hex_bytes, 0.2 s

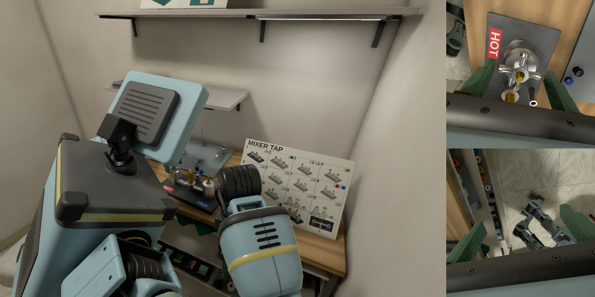R 34 470 313, 0 100 0, -30 0 -95, 110. L -221 567 802, 0 100 1, 50 -1 87, 73. Base. Camera 687, 1 51 86, 100 -1 0

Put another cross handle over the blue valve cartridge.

80080080080080080000080A8037B6800800800563800800800
